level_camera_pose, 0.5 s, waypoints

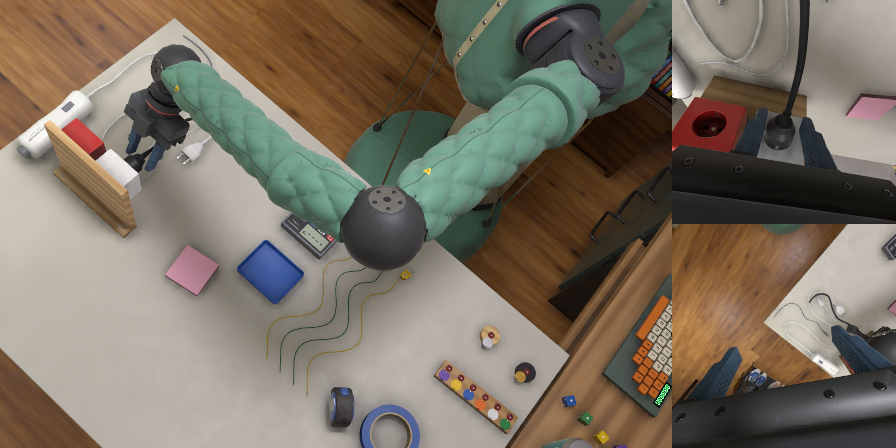R -16 938 955, 0 100 0, 24 0 -97, 110. L -167 1259 627, -32 87 -38, 76 -1 -65, 40. Camera 1388, 15 92 37, 99 -16 0
R496735489500600500524500403110 L458815407468587462576499435040

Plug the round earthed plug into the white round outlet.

L458815407468587462576499435000
